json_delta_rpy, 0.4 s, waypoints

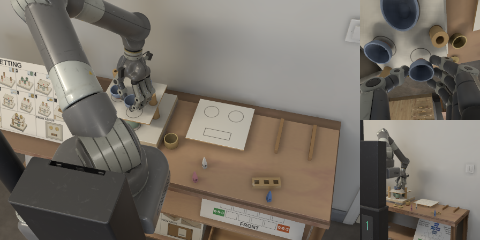R 505 159 202, -26 11 -96, -38 -92 0, 51, tips 0 -35 175, 30 29 177, 0 39 178, -30 29 177. Camera -404 -336 1302, 60 21 -77, 25 -97 -7

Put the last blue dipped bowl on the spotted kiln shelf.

{"arm": {"position": {"x": 0.7, "y": 1.2, "z": -9.9}, "rotation": {"roll": -0.8, "pitch": -0.2, "yaw": 0.0}, "grip": 0.24, "thumb": {"thumb_x": 0.0, "thumb_y": 4.6, "thumb_z": -0.5}, "index": {"index_x": 0.0, "index_y": 1.2, "index_z": 0.4}, "middle": {"middle_x": 0.0, "middle_y": -9.2, "middle_z": -1.0}, "ring": {"ring_x": 0.0, "ring_y": 1.8, "ring_z": 1.0}}}
